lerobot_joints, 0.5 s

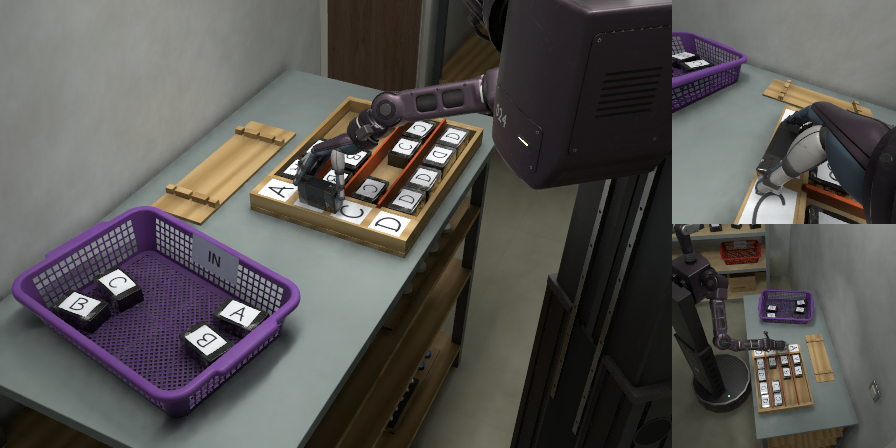R joints -40 27 34 91 70 -30 4, 246 -463 88, 33 34 -88, 71 -70 0, 81, tips 13 -8 104, 18 87 105, 3 85 105, -11 83 102, -23 79 90. Torso joints 894. Base. Camera 516 708 924, -20 -77 -61, -97 25 1
{"j1.pos": -39.8, "j2.pos": 27.4, "j3.pos": 33.9, "j4.pos": 90.6, "j5.pos": 70.3, "j6.pos": -30.1, "j7.pos": 4.5, "grip.pos": 100, "thumb_x.pos": 13.2, "thumb_y.pos": -8.0, "thumb_z.pos": 104.1, "index_x.pos": 17.8, "index_y.pos": 87.1, "index_z.pos": 104.9, "middle_x.pos": 3.4, "middle_y.pos": 85.0, "middle_z.pos": 105.4, "ring_x.pos": -10.6, "ring_y.pos": 82.8, "ring_z.pos": 102.2, "little_x.pos": -23.2, "little_y.pos": 79.0, "little_z.pos": 90.2, "t1.pos": 894.3, "forward.pos": 0.0, "left.pos": 0.0, "turn_left.pos": 0.0}

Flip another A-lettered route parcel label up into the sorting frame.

{"j1.pos": -31.7, "j2.pos": 20.0, "j3.pos": 32.3, "j4.pos": 105.3, "j5.pos": 15.2, "j6.pos": -51.8, "j7.pos": 26.9, "grip.pos": 83, "thumb_x.pos": 12.2, "thumb_y.pos": 8.2, "thumb_z.pos": 107.1, "index_x.pos": 17.2, "index_y.pos": 78.7, "index_z.pos": 107.2, "middle_x.pos": 3.5, "middle_y.pos": 75.4, "middle_z.pos": 105.3, "ring_x.pos": -9.9, "ring_y.pos": 79.3, "ring_z.pos": 102.7, "little_x.pos": -23.6, "little_y.pos": 80.4, "little_z.pos": 90.2, "t1.pos": 894.4, "forward.pos": -0.2, "left.pos": -0.2, "turn_left.pos": 0.0}
